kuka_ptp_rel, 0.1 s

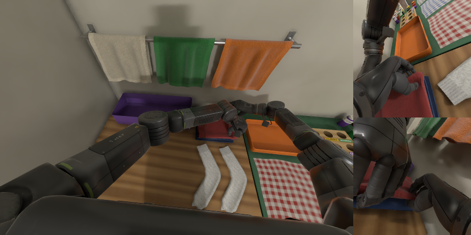R joints 52 39 -57 43 136 -64 -98, 569 -270 835, 18 44 -88, 34 81 48, 25, tips 16 27 124, 21 66 126, 5 68 127, -14 70 123, -29 71 111. L joints 63 -19 -84 47 70 -46 -15, 435 -276 833, 1 -1 -100, -23 97 -1, 28, tips 14 -25 125, 22 -68 126, 3 -69 126, -13 -69 123, -29 -71 111. Torso joints 335. Base. Head 5 52. Camera 75 3 1418, 60 6 -80, 9 -100 0

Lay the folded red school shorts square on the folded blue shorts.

R: PTP_REL {A1 0.03, A2 0.11, A3 0.07, A4 -0.07, A5 -0.01, A6 -0.18, A7 -0.02}
R: GRIP(43.9)
R: SET_thumb({thumb_x 1.0, thumb_y 1.3, thumb_z 0.4})
R: SET_index({index_x 0.3, index_y -0.3, index_z 1.1})
R: SET_middle({middle_x 0.2, middle_y -1.2, middle_z 1.5})
R: SET_ring({ring_x -0.3, ring_y 4.8, ring_z 0.0})
R: SET_little({little_x 0.1, little_y 1.7, little_z 0.5})
L: PTP_REL {A1 -0.15, A2 0.13, A3 0.15, A4 0.18, A5 0.14, A6 0.20, A7 -0.27}
L: GRIP(51.6)
L: SET_thumb({thumb_x -0.2, thumb_y 2.7, thumb_z -0.5})
L: SET_index({index_x -0.1, index_y -1.3, index_z 1.0})
L: SET_middle({middle_x -0.4, middle_y -0.2, middle_z 1.5})
L: SET_ring({ring_x -0.1, ring_y -3.9, ring_z -0.1})
L: SET_little({little_x 1.0, little_y -0.5, little_z -0.8})
